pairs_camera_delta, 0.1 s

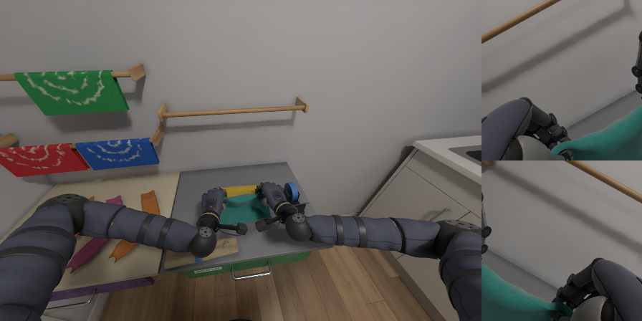R 73 140 641, -30 29 91, -14 -96 26, 1, tips 16 41 122, 20 59 125, 4 56 125, -12 58 121, -28 54 109. L -65 153 626, 14 24 96, 9 96 -26, 0, tips 17 -42 122, 21 -59 125, 3 -56 125, -12 -58 121, -27 -54 109. Base. Head 0 39. Camera 1407, 0 -78 -63

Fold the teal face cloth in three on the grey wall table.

R: position x=+1 y=-2 z=+1 rotation rx=+0.0 ry=-0.8 rz=-4.5 grip=-1 thumb thumb_x=+1 thumb_y=+16 thumb_z=-7 index index_x=+0 index_y=-11 index_z=-4 middle middle_x=+0 middle_y=-6 middle_z=-3 ring ring_x=+0 ring_y=+1 ring_z=+0 little little_x=+0 little_y=+0 little_z=+0 | L: position x=-2 y=-2 z=+1 rotation rx=-1.0 ry=+0.4 rz=+4.2 grip=-1 thumb thumb_x=+1 thumb_y=-14 thumb_z=-6 index index_x=+0 index_y=+11 index_z=-4 middle middle_x=+0 middle_y=+5 middle_z=-2 ring ring_x=+0 ring_y=+0 ring_z=+0 little little_x=+0 little_y=+0 little_z=+0 | base forward=+0 left=+0 turn_left=+0.0
